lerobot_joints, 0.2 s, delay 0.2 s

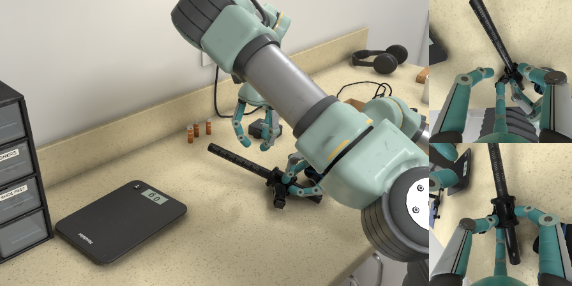R joints 59 -9 -60 76 -131 76 -55, 465 292 942, -5 77 -63, 18 -62 -77, 26, tips 0 -9 144, 34 16 146, -15 9 143. L joints -48 138 35 91 -84 87 -24, 500 361 1024, -8 4 -100, 89 -45 -9, 41, tips 0 43 146, 19 -11 148, -18 -10 148. Torso joints 357. Camera -389 438 1514, 87 1 -49, 2 -100 0
{"right_j1.pos": 59.4, "right_j2.pos": -9.1, "right_j3.pos": -60.3, "right_j4.pos": 76.0, "right_j5.pos": -131.2, "right_j6.pos": 76.0, "right_j7.pos": -55.1, "right_grip.pos": 18, "right_thumb_x.pos": 0.0, "right_thumb_y.pos": -8.7, "right_thumb_z.pos": 143.5, "right_index_x.pos": 33.5, "right_index_y.pos": 16.1, "right_index_z.pos": 146.2, "right_middle_x.pos": -14.8, "right_middle_y.pos": 8.7, "right_middle_z.pos": 143.3, "left_j1.pos": -48.2, "left_j2.pos": 137.9, "left_j3.pos": 34.5, "left_j4.pos": 91.0, "left_j5.pos": -83.9, "left_j6.pos": 87.1, "left_j7.pos": -24.4, "left_grip.pos": 29, "left_thumb_x.pos": 0.0, "left_thumb_y.pos": 42.6, "left_thumb_z.pos": 146.4, "left_index_x.pos": 18.8, "left_index_y.pos": -11.0, "left_index_z.pos": 148.0, "left_middle_x.pos": -18.1, "left_middle_y.pos": -10.3, "left_middle_z.pos": 148.0, "t1.pos": 357.4}

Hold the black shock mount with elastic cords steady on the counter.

{"right_j1.pos": 59.4, "right_j2.pos": -9.1, "right_j3.pos": -60.2, "right_j4.pos": 76.1, "right_j5.pos": -131.2, "right_j6.pos": 76.0, "right_j7.pos": -55.1, "right_grip.pos": 8, "right_thumb_x.pos": 2.0, "right_thumb_y.pos": 0.5, "right_thumb_z.pos": 138.5, "right_index_x.pos": 3.5, "right_index_y.pos": 0.1, "right_index_z.pos": 131.7, "right_middle_x.pos": -3.8, "right_middle_y.pos": 6.7, "right_middle_z.pos": 138.3, "left_j1.pos": -48.2, "left_j2.pos": 137.9, "left_j3.pos": 34.5, "left_j4.pos": 91.0, "left_j5.pos": -83.9, "left_j6.pos": 87.1, "left_j7.pos": -24.4, "left_grip.pos": 22, "left_thumb_x.pos": 0.0, "left_thumb_y.pos": 42.9, "left_thumb_z.pos": 146.4, "left_index_x.pos": 12.1, "left_index_y.pos": -7.2, "left_index_z.pos": 146.3, "left_middle_x.pos": -11.3, "left_middle_y.pos": -6.9, "left_middle_z.pos": 146.5, "t1.pos": 357.5}
